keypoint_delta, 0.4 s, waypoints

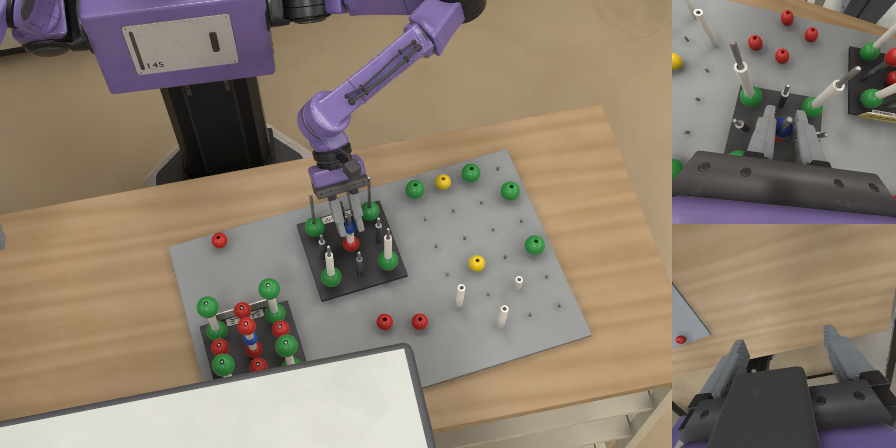R -663 1453 744, 0 100 0, -99 0 -12, 94. L -40 1622 852, 19 74 -64, -96 0 -29, 23. Base. Camera 2542, -4 88 47, 100 4 0

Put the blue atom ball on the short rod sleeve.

R500500500 L499511500510500503493500499 B500500499
